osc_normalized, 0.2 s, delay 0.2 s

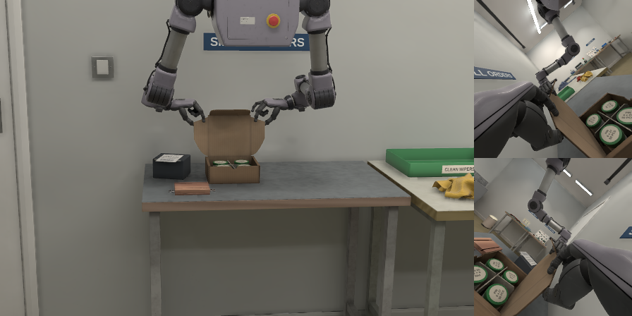R 383 -97 218, 3 59 -81, -9 81 58, 13, tips 14 27 124, 22 66 125, 5 44 74, -11 40 66, -36 85 103. L 388 160 218, 0 -59 -81, 11 80 -58, 13, tips 14 -27 125, 22 -66 126, 5 -44 74, -11 -40 66, -27 -38 59. Base. Camera -2296 384 671, 97 -14 -22, -14 -99 1

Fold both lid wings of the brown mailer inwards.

[-0.022, 0.007, -0.004, 0.002, 0.136, -0.170, 0.72, 0.000, 0.000, 0.000, 0.000, 0.000, 0.000, 0.000, 0.000, 0.000, 0.000, 0.000, 0.000, -0.004, 0.022, -0.002, -0.034, -0.009, -0.005, -0.003, 0.155, 0.166, 0.74, 0.006, 0.002, 0.000, 0.000, 0.000, 0.000, 0.000, 0.000, 0.000, 0.000, 0.000, 0.000, 0.000, 0.000, 0.000, 0.000, 0.000, 0.000]
